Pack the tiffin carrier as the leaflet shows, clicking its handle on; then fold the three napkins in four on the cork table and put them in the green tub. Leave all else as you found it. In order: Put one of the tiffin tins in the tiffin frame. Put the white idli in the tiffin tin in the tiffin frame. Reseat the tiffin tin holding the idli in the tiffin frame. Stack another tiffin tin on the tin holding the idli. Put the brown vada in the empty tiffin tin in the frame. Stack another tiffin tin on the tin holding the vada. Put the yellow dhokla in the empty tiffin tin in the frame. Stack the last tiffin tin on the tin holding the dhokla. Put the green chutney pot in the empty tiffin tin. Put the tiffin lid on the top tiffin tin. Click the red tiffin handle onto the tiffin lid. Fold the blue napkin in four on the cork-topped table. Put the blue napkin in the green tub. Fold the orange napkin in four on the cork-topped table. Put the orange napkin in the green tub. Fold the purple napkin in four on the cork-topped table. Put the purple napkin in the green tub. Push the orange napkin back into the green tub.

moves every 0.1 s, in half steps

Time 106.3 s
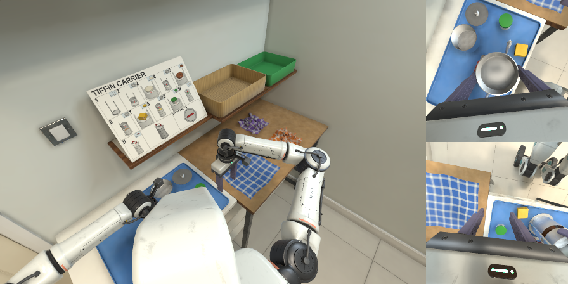C543 R508682379500600500431500428074e579628361 L446688348508594533597500476112e397613265

L500514500
hold
L500502500
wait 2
L502502500
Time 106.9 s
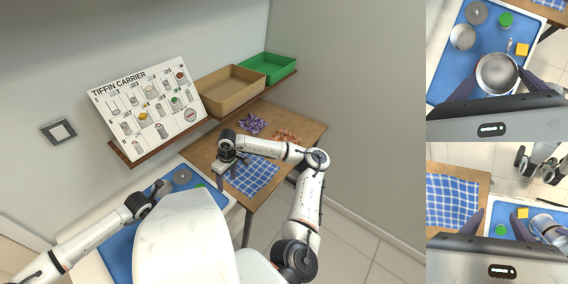C543 R508682379500600500431500428074e579628361 L446690348508594533597500476112e396614265

L502504500
L502506500
L502510500
L500510500
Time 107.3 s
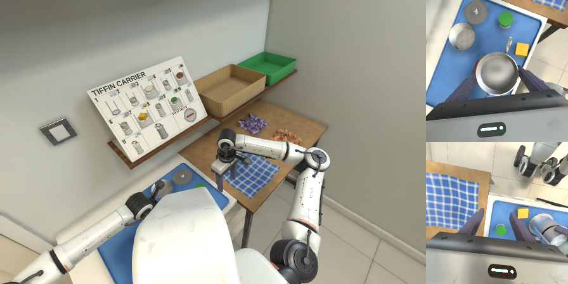C543 R508682379500600500431500428074e579628361 L446691348508594533597500476112e396615266

L500510500
L500506500
L500504500
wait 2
L500502500500500500516
L500500500
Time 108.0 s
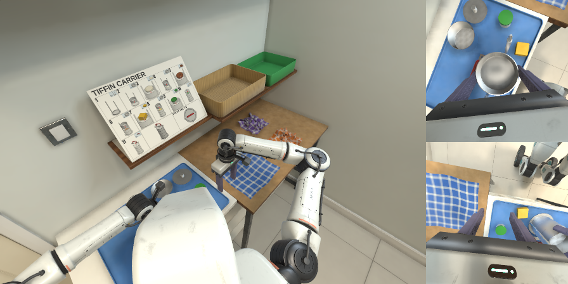C543 R508682379500600500431500428074e579628361 L446692348508594533597500476112e396616266

hold
hold
hold
hold
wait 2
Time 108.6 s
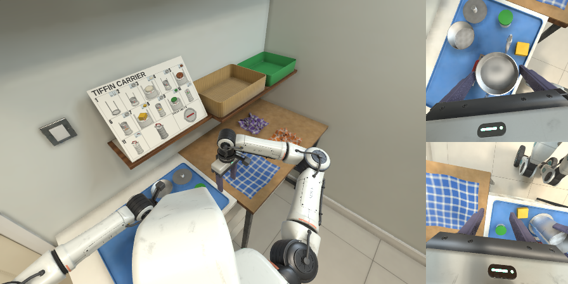C543 R508682379500600500431500428074e579628361 L446692348508594533597500476128e396616266

L500484500
L500464500
L498442500
L500426500
